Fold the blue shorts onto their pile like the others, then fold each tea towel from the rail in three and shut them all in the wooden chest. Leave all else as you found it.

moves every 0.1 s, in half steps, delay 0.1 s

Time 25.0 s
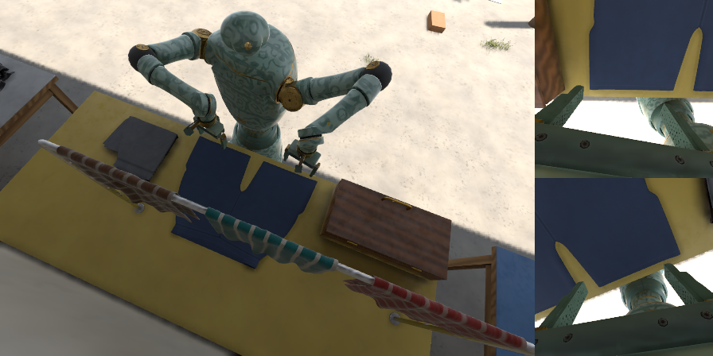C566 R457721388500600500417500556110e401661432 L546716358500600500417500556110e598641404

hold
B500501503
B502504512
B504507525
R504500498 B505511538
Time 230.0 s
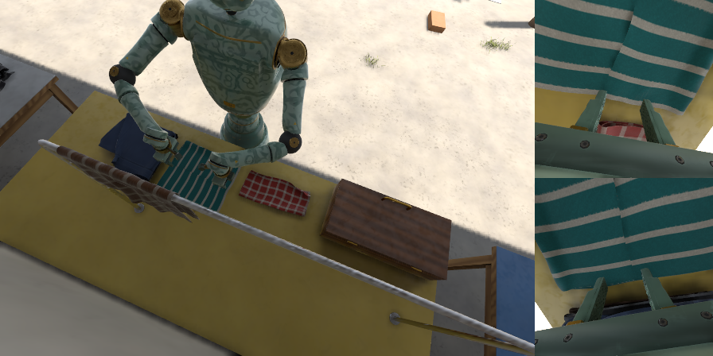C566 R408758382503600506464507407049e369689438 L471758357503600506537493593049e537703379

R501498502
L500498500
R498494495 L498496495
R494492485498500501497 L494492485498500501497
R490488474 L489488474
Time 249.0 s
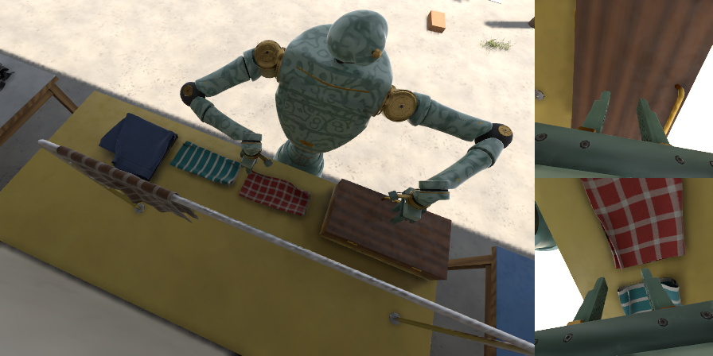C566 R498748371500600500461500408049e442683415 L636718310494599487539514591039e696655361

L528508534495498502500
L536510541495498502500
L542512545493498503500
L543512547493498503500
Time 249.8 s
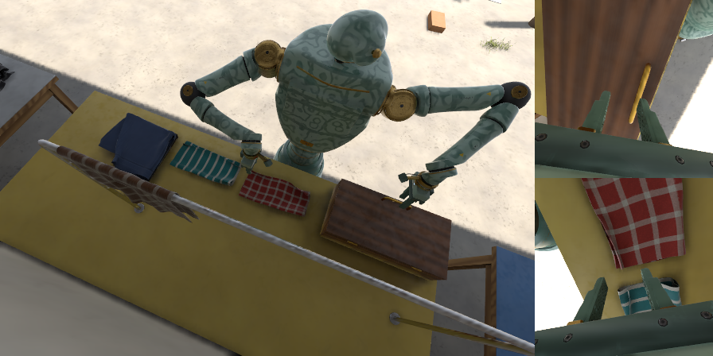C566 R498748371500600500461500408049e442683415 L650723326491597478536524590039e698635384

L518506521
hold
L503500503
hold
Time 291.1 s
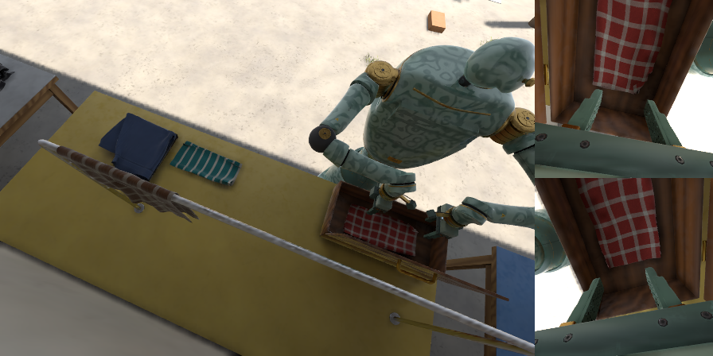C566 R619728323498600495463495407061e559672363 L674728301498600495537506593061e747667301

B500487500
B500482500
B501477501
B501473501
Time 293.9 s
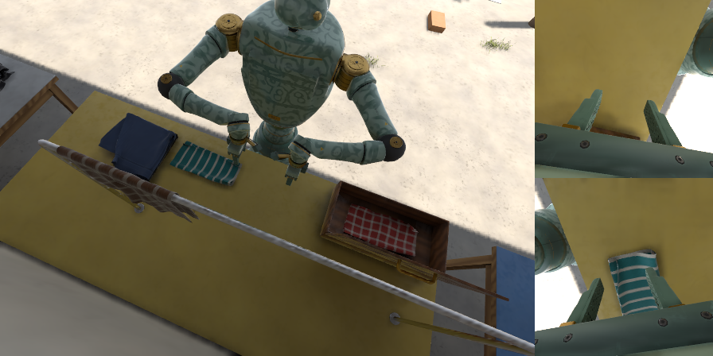C566 R482728374498600495465495407061e422672414 L537727353498600495535506593061e611667355

B501438501
B501441501
B501444501
B501447501
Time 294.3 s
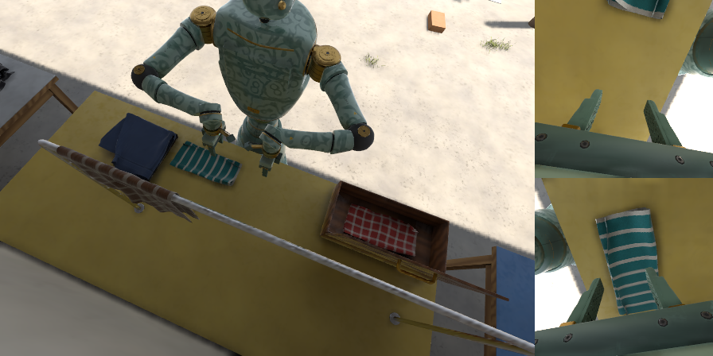C566 R458728383498600495465495407061e398672423 L513728362498600495535506593061e587667364

B501449500
B501453500
B501457501
B500461501
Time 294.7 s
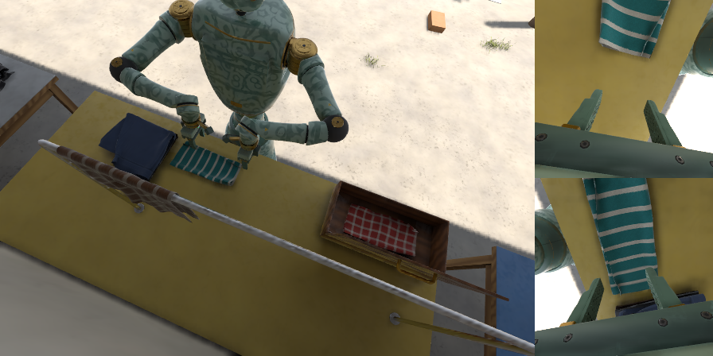C566 R438728390498600495465495406061e378672430 L493728370498600495535506593061e567667371

B500465501
B501469500
B501473500
B500478500
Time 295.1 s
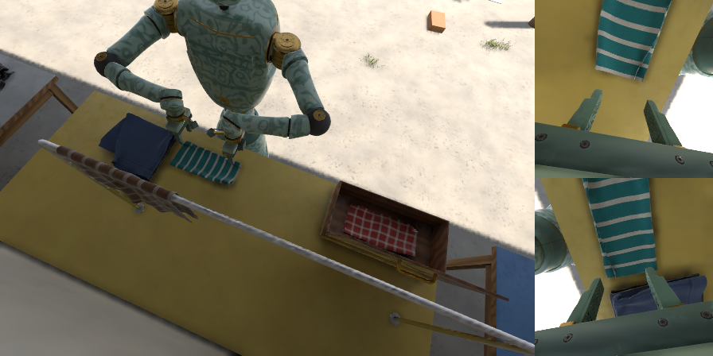C566 R424728395498600495465495406061e364672435 L479727375498600495535506594061e553667377

B500483500
B500487500
B500491500
hold
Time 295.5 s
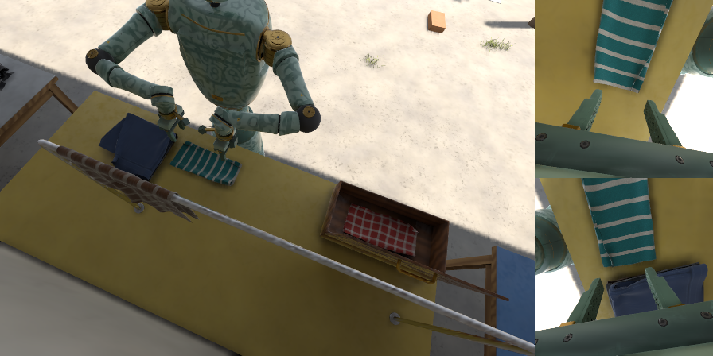C566 R417728398498600495465495406061e357672437 L472727378498600495535506594061e546667380

hold
hold
hold
hold
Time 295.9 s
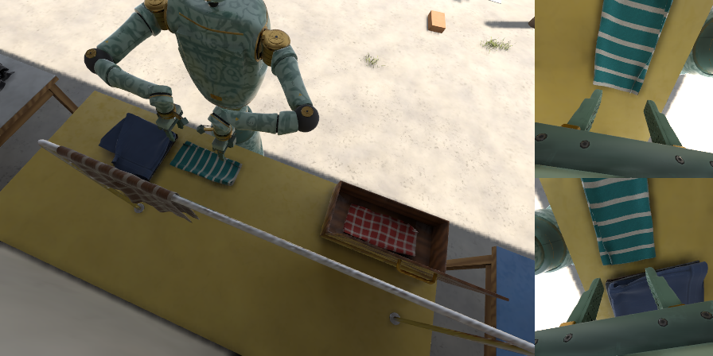C566 R416728398498600495465495406061e356672438 L471728378498600495535506594061e545667380

R502508504 L502508504
R505518507 L506518504
R508530512 L510530507
R508538514498502501500 L511540510
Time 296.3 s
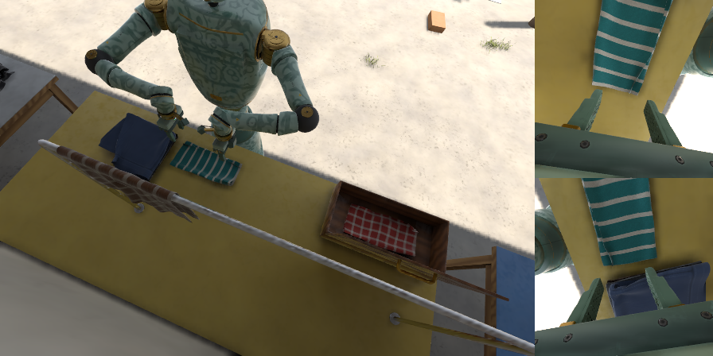C566 R417730399498600496465495406061e356674438 L472729378498600495535506594061e545668380

R510550517 L512550512498502501500
R513556518 L515556513
R513558520 L517558514
R513556518497500499500 L515558515497502499500
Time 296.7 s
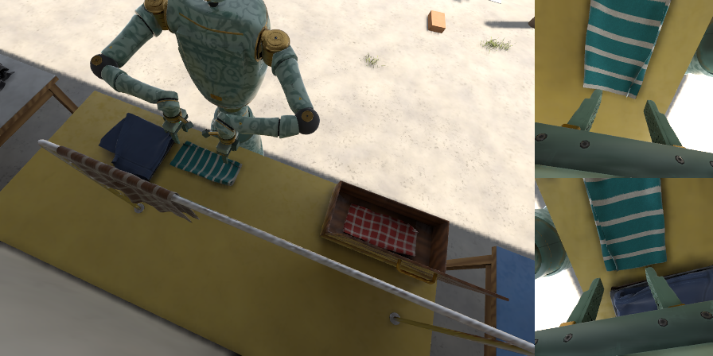C566 R419740402498600495464494407061e357680439 L474739380497600494535506593061e547674382

R512552517497502499500 L513552514
R509546516 L512546512
R508534512 L510534509
R506524508498500501500 L507524506
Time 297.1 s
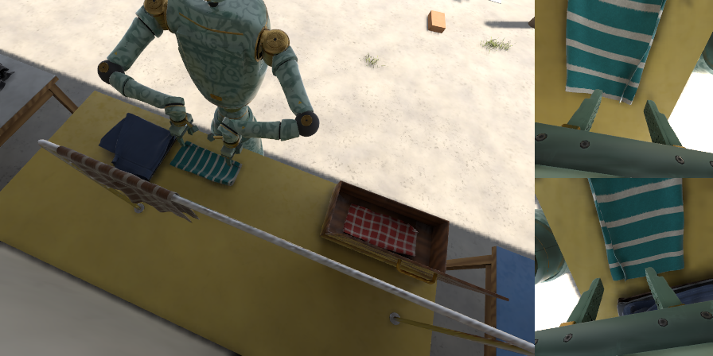C566 R421751406498600494464494407061e359688441 L477751383498600493536507593061e549680384

L503512503
hold
hold
R501500502
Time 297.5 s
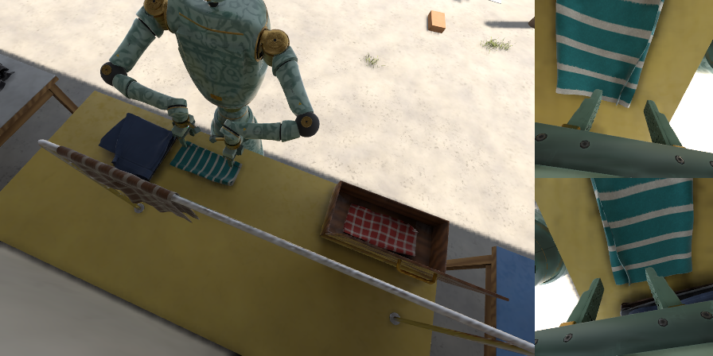C566 R422754407497600493464493407061e359690442 L478754383498600493536507593061e549682385

hold
R501506502 L501504502
R500512500 L499512503
R498520501 L499520503
R499526503 L496526502
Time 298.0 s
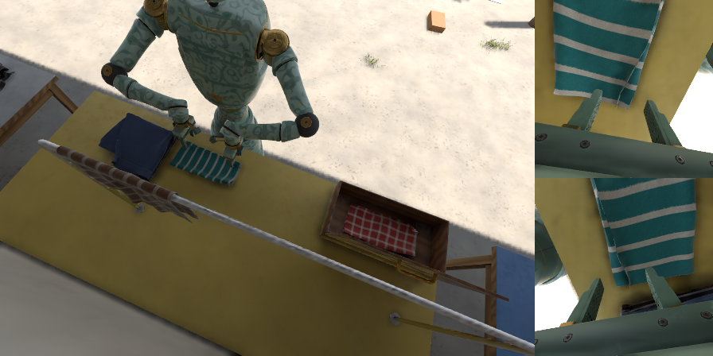C566 R422756407497600493464493407061e359691442 L478756384498600493536507593061e549683385

R499534503 L496532502
R499538503 L495536504
R499536503 L497534503500502500500
R499532503e506524513 L497528503
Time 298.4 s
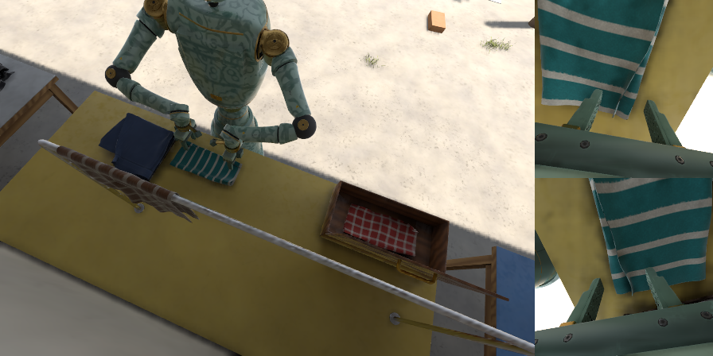C566 R421763407497600493464493407061e360695444 L477763384498600494536507593061e548686386

R499522503e505520511 L499520503
R498516501 L499516503
R500508500
hold
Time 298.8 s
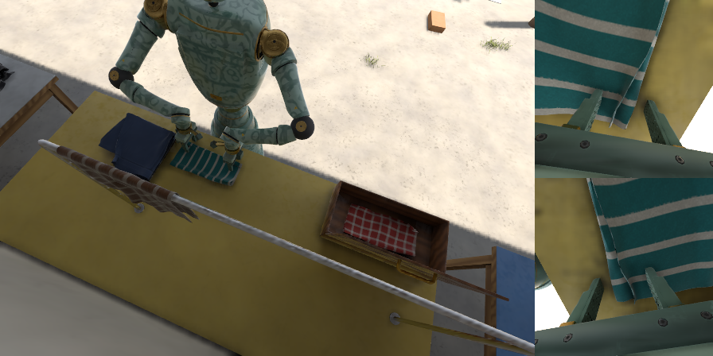C566 R421768407497600493464493407061e361699446 L477766384498600494537507593061e547689386

hold
R500502500500500500493 L500504500498500501493
L499504498
hold
hold
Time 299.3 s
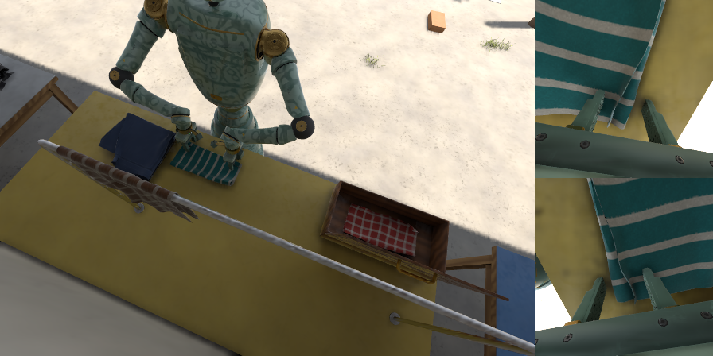C566 R421768407497600494464493407053e361699446 L477767385498600494537506593055e547689386

R499500498500500500494 L497502493498498501493
hold
R498500496
L498502496
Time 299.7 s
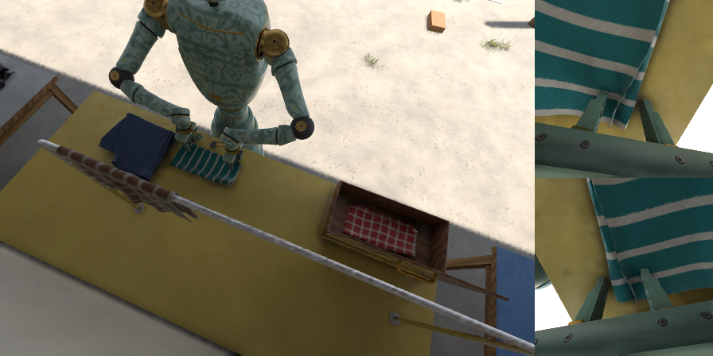C566 R421768407497600494464493407047e361699446 L477767384498600495537505593049e546689386

R499500498500500500494 L498502496496500502493
R499500498
L498502496
hold
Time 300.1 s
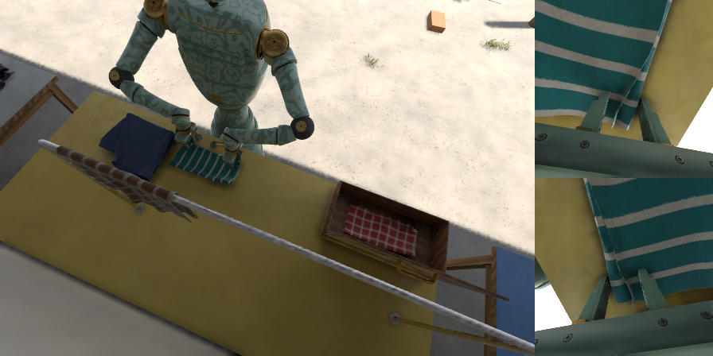C566 R421768407497600494464493407042e362699445 L477767384498600494537506593042e547689386

hold
R500500500499500498493 L498502496498498501493
R499500498
hold
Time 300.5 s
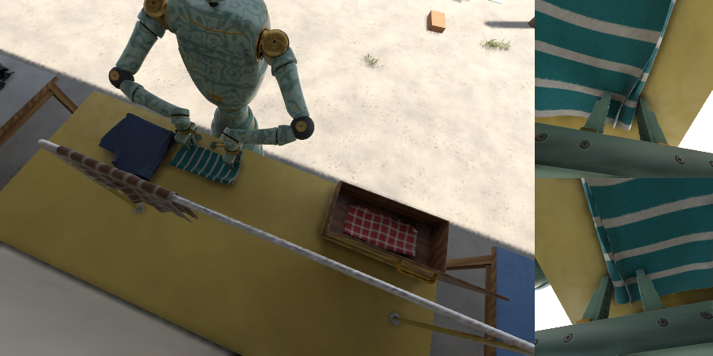C566 R421768407498600494464493407034e361699446 L477767384498600494537506593036e546689386

hold
R500500500500500500494 L497502499498500501493
hold
R499500498500500500494 L499502498500500500494
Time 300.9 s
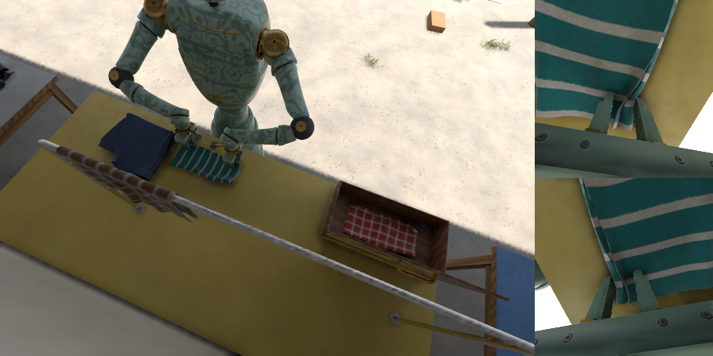C566 R421768407498600494464493407029e361699446 L476767383497600493537507593029e546689386

L498502496
R499500498
hold
R500500500500500500494 L500502500500500500493
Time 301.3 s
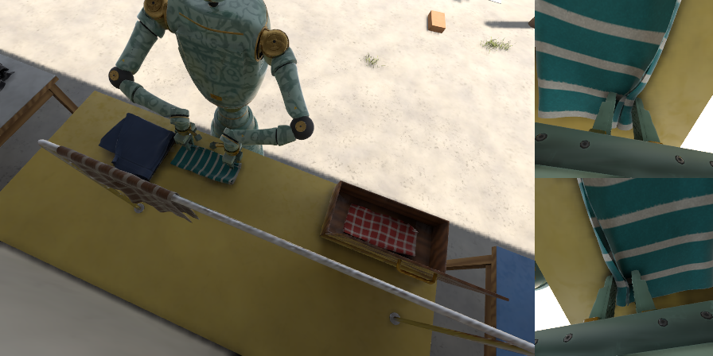C566 R421768406498600494464493407023e361699446 L476767383497600494537507593024e546689386

R499500498
R499500498500500500494 L502502499500500500493
R499500498 L501502497
hold
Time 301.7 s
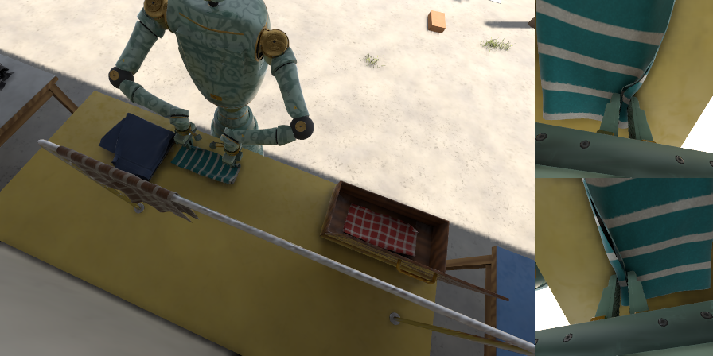C566 R421768406498600493464493407012e361699446 L476767383497600493537507593013e546689386

hold
R499502498501500502495 L502502499500500500495
hold
R499502498 L502504499
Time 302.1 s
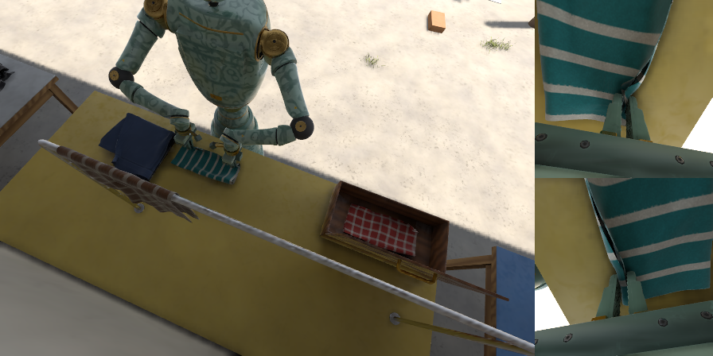C566 R421768406498600494464493407011e361699445 L476766383497600493537508593008e546689386

hold
R499502498500500500494
L501502497
R497502499
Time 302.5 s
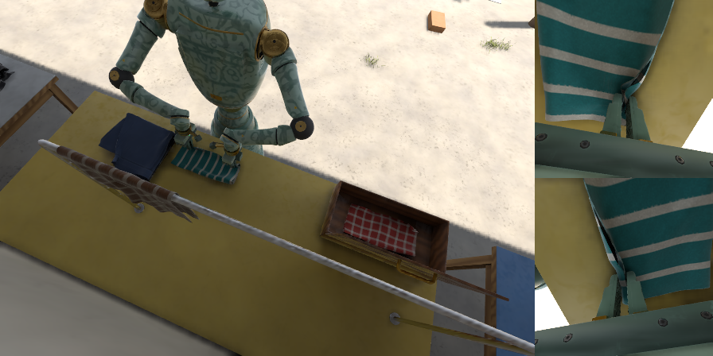C566 R421768405497600494464493407010e362699445 L476767383497600493537508593008e546689386

hold
hold
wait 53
R498494496 L500496496
R497486493 L499486494
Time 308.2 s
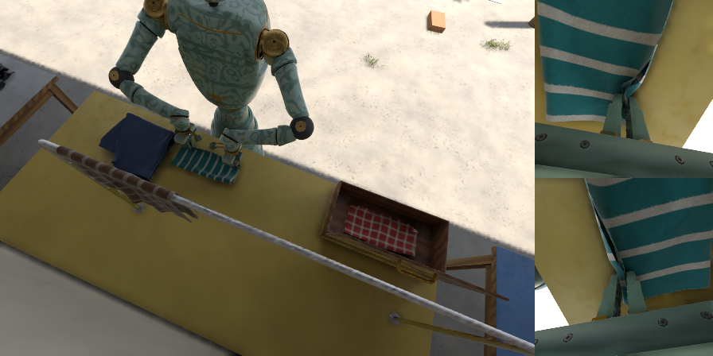C566 R420767405498600494464493407010e362699445 L476766382497600493537508593008e546689386

R495474489498500501500 L498474490
R494464487 L496464486499500498495
R493454484 L493454484
R491448480 L492450482498500501500
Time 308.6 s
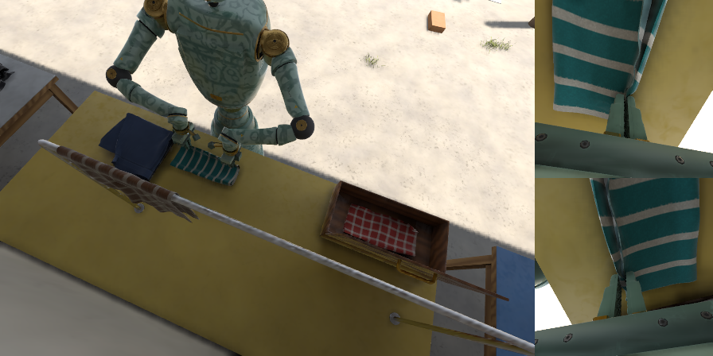C566 R420762403497600493464492407009e361696444 L475761380498600493537507593003e546686385

R490446478498500501500 L491448480
R491448480 L493448479
R490448478498500501500 L490448478498498501500
R489448476498500501500 L489448476496498502500
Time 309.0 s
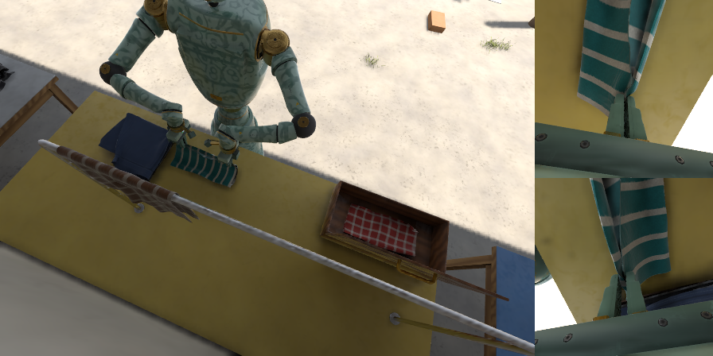C566 R418751398497600492464491407009e359689441 L473750375497600492537509593003e546681383

R489450474496500502500 L489448476496500502500
R489450474496500502500 L489448474496500502500
R489448474496500502500 L489450474496500500500
R487448475496500502500 L489450476496500500500
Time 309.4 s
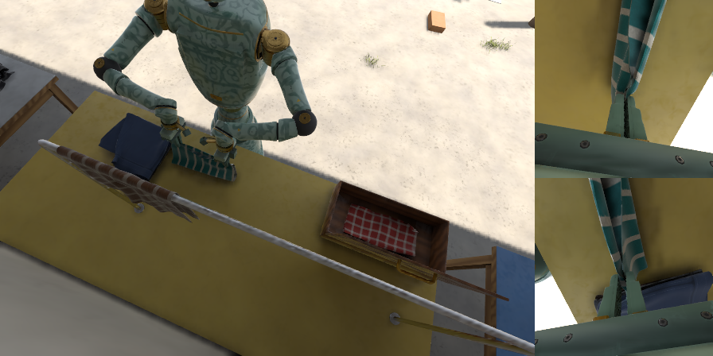C566 R415740393496599489464489407009e358682439 L471739370496599489536511593003e545675381

R488450477496500502500 L488448479496500502500
R490448478496500502500 L490446478496500502500
R490446478 L491446480
R491446480499500503500 L492446482498500501500
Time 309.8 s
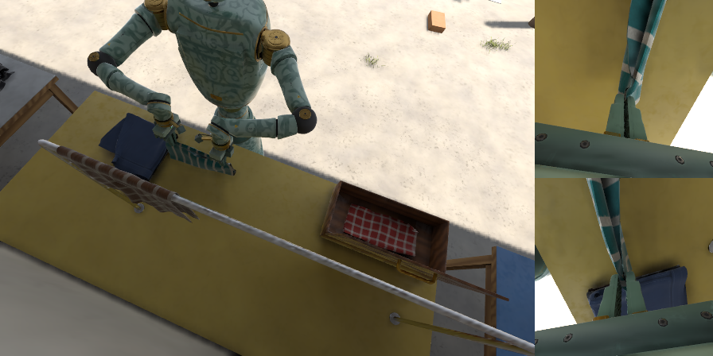C566 R413729387495599487464486408009e357675437 L469729365495599487536514592003e543669380

R490446483499500503500 L491446484496500502500
R491446484496500502500 L494446485
R491446484 L494444485
R494446485498500501500 L494444485498500501500
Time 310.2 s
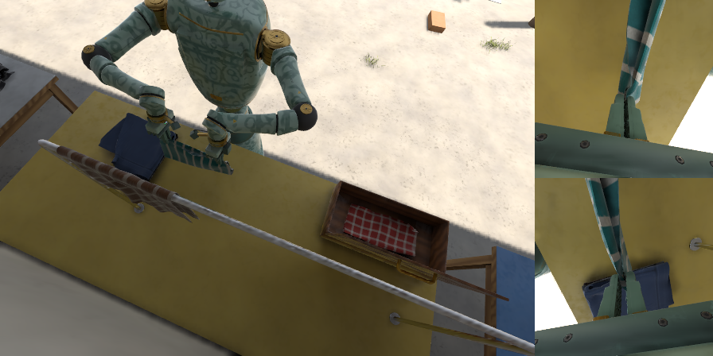C566 R411718383494599485464484408009e357667436 L467717362494599485536516592003e542663379

R494448487e506474493 L492448488
R495456489498500501500 L496456491498500501500
R495468493 L497466493
R496476495 L498476495
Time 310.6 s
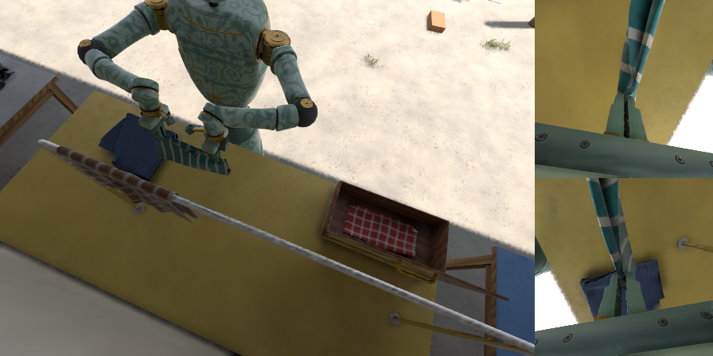C566 R410708381494599484464483408009e358661435 L466707359494599484536517592003e541657378

R499486498 L499486498
hold
hold
hold
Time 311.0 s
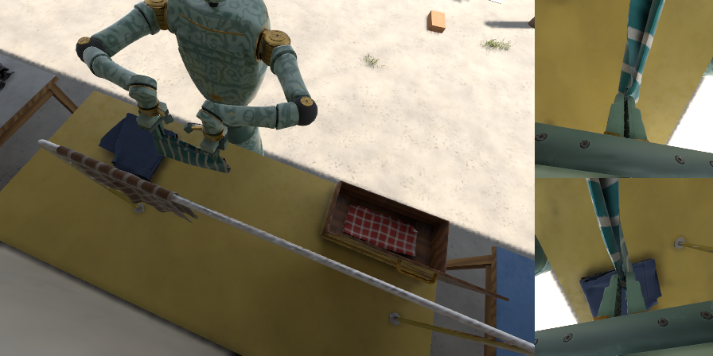C566 R410706380494599484464483408009e358659435 L466705359494599484536517592003e540656378

hold
hold
hold
hold
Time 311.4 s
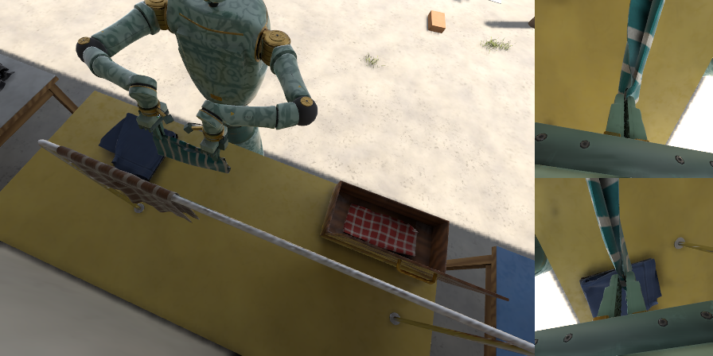C566 R410706380494599484464483408009e358659435 L466705359494599484536517592003e540656378

hold
hold
hold
hold
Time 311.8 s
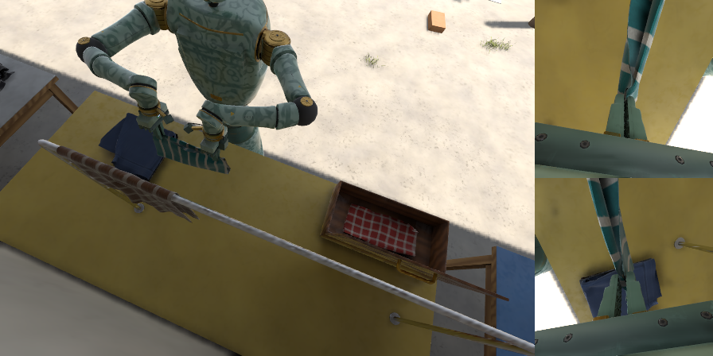C566 R410706380494599484464483408009e358659435 L466705359494599484536517592003e540656378

hold
hold
hold
hold
hold
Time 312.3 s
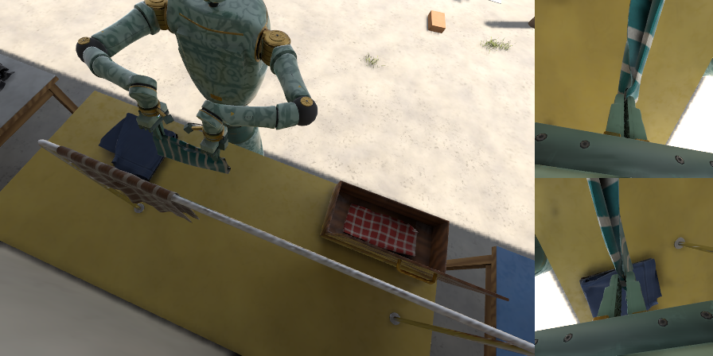C566 R410706380494599484464483408009e358659435 L466705359494599484536517592003e540656378

hold
hold
B500502500
B500506500
L503500501498500501500 B500510500
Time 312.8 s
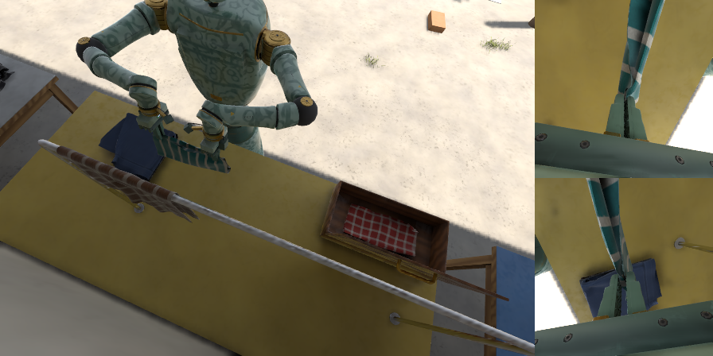C566 R410706380494599484464483408009e358659435 L466705359494599484536517592003e541656378

B500514500
B500518500
B500522499
B500526499
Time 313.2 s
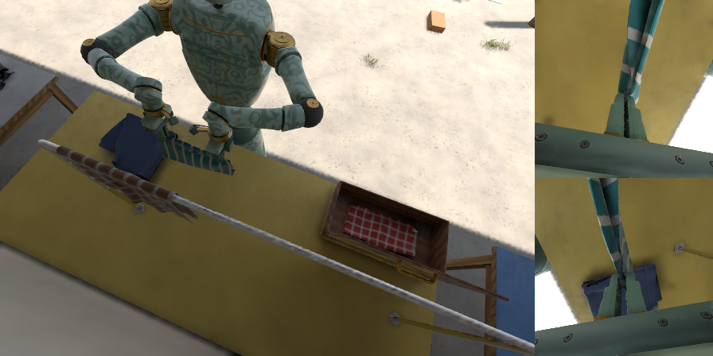C566 R415706378494599484464483408009e363659433 L471705357493598484536518592003e546656376

B499529500
B499533500
L501498502 B500537500
B500540499
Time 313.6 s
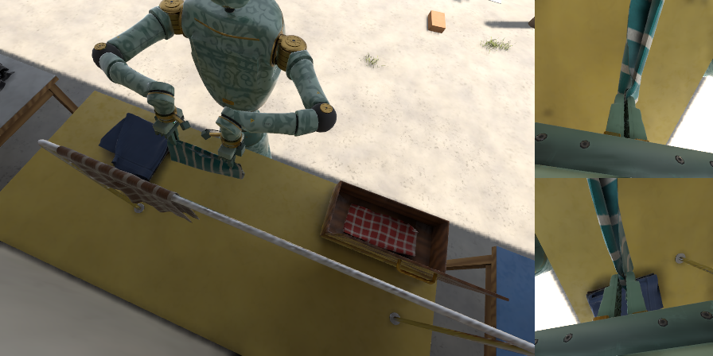C566 R426706374494599484464483408009e374659429 L482705353493598484536518592003e557656372

B500543499
B500546499
B500549500
B499551500
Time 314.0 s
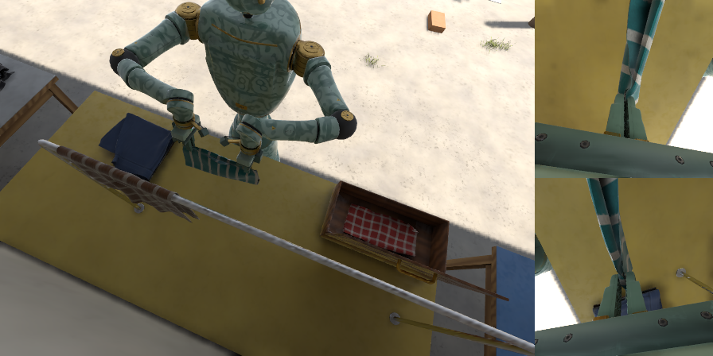C566 R442706368494599484464483408009e391659423 L498705347493598484537518591003e573656366

R500500500 B499554499
B500556499
B500558499
B499560499
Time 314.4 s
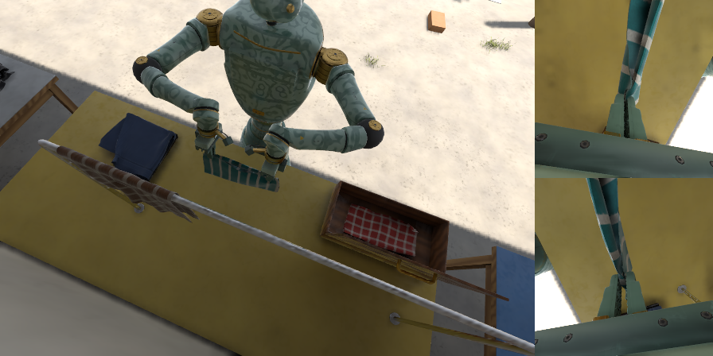C566 R463706360494599484464483408009e412659415 L519705339493598484537518591003e594656358

B499562499
B500563499
B500564499
B499564499
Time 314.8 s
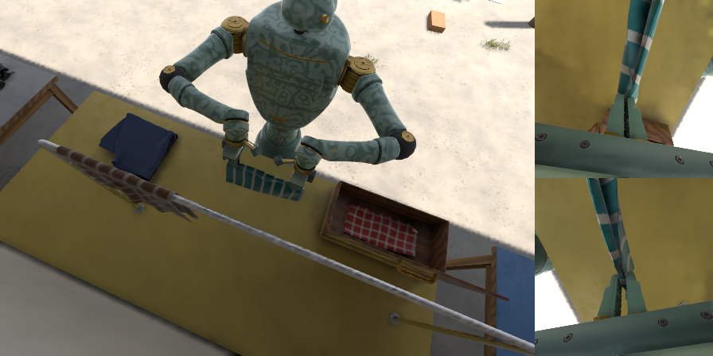C566 R486706351494599484463483409009e435659406 L542705330493598484537518591003e617656348

B499565499
B500565499
B500565500
B499565500
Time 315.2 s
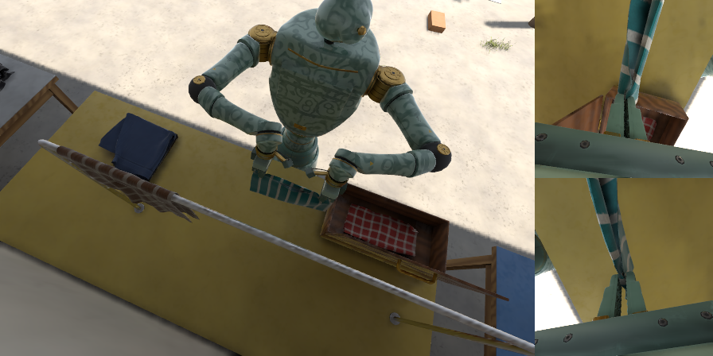C566 R511706342494599484463483409009e460659397 L567705320493598484537518591003e642656339

B499564499
B500564499
B500563499
B499561499
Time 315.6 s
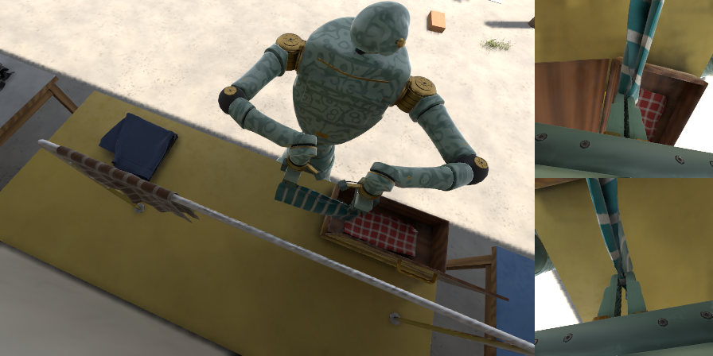C566 R536706332494599484463483409009e485659387 L592705310493598484537518591003e667656329

B499559499
B500558499
B500557499
B500555499
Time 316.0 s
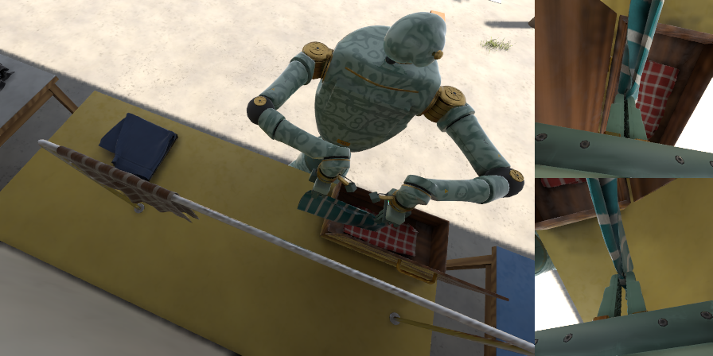C566 R559706323494599484463483409009e509659379 L615705301493598484538518591003e690656319

B499552500
B499549500
B500546499
B500543499
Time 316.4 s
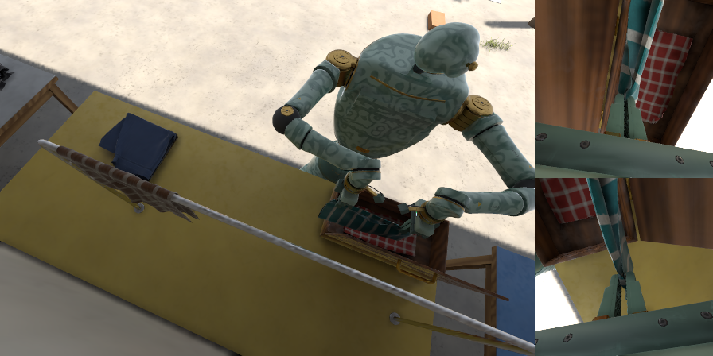C566 R580706315494599484463483409009e529659371 L636705293493598484538518591003e711656311

B500540500
B499537500
B500533499
B500530499
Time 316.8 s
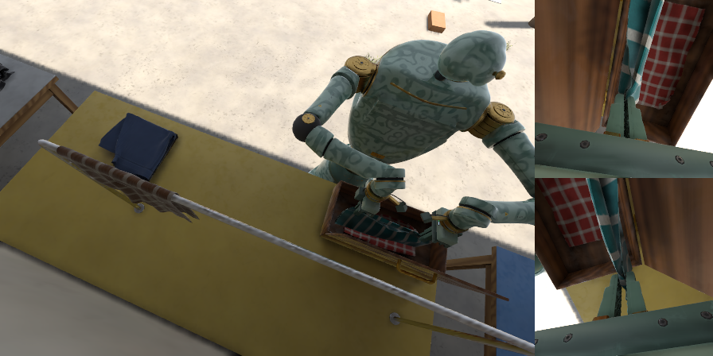C566 R595706309494599484462483409009e545659365 L651705287493598484538518591003e726656305

B500526500
B500523500
B500519500
R499498503 B500514500
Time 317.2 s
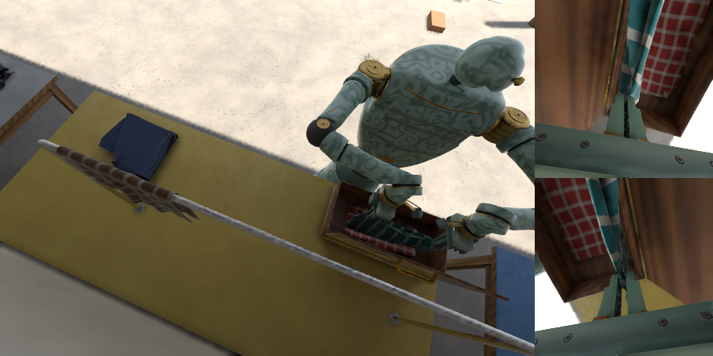C566 R606706305494599484462483409009e555659361 L661705283493598484538518591003e737656301

B499510500
B500506500
hold
hold
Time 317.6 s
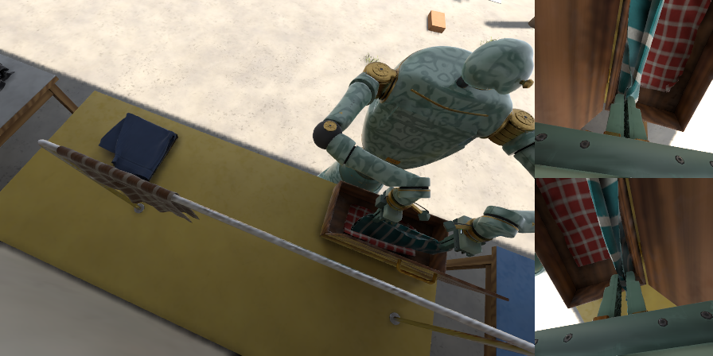C566 R610706303494599484462483409009e560659359 L666705281493598484538518591003e741656299

hold
hold
hold
hold
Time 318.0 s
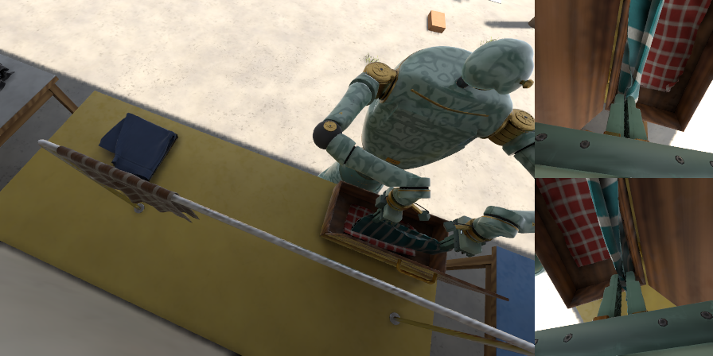C566 R610706303494599484462483409009e560659359 L666705281493598484538518591003e741656299

hold
hold
hold
hold
